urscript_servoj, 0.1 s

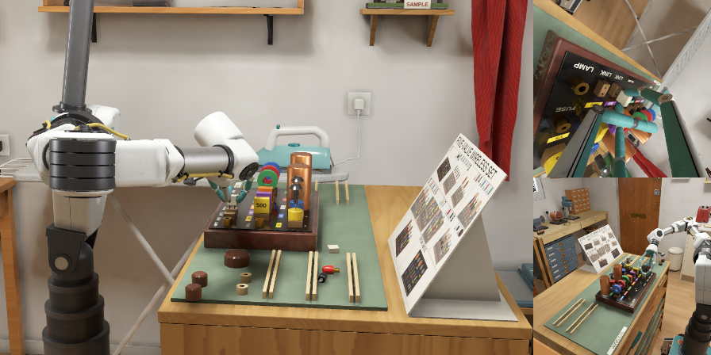R joints 121 66 -114 128 -50 43 132, 395 -7 100, -2 76 -65, 1 65 76, 44, tips 0 54 154, 15 2 202, -16 3 202. Torso joints 238. Base. Camera 610 -1574 527, -8 97 -23, 100 9 1
servoj([2.1047, 1.1583, -1.9947, 2.2408, -0.8681, 0.7448, 2.2980])
rq_move(191)
set_thumb([0.000, 0.054, 0.154])
set_index([0.015, 0.002, 0.202])
set_middle([-0.016, 0.003, 0.202])
set_torso([0.238])
set_base([0.000, 0.000, 0.0000])

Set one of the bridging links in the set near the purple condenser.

servoj([2.0965, 1.1572, -1.9978, 2.2396, -0.8733, 0.7392, 2.2930])
rq_move(212)
set_thumb([0.000, 0.053, 0.154])
set_index([-0.008, -0.001, 0.195])
set_middle([0.008, -0.002, 0.195])
